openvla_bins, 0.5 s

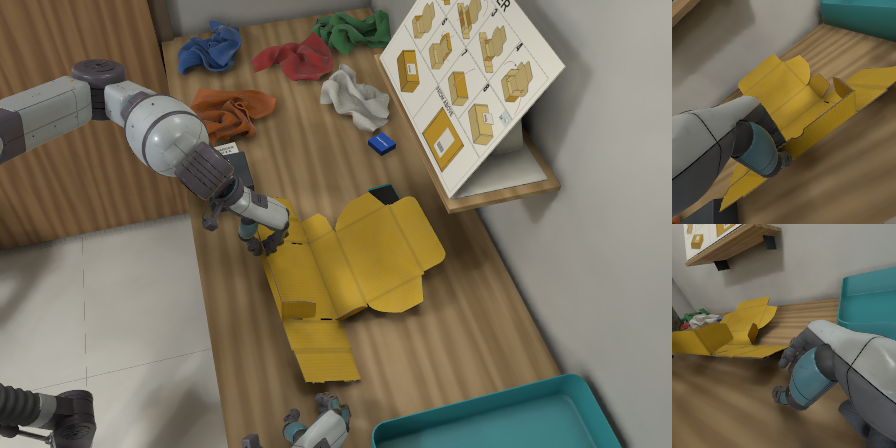R -52 354 1257, -24 -12 96, 92 -34 19, 34, tips 21 31 153, 30 86 154, 6 85 154. L -154 52 1397, -13 64 75, -97 7 -23, 0, tips 22 -47 152, 25 -65 153, 6 -63 153. Base. Camera 1239, 0 -63 -78

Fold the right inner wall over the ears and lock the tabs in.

125 121 133 128 128 128 72 128 128 128 128 128 128 128 128 128 128 128 128 128 128 128 0 128 128 128 128 128 128 128 129 127 128 128 128
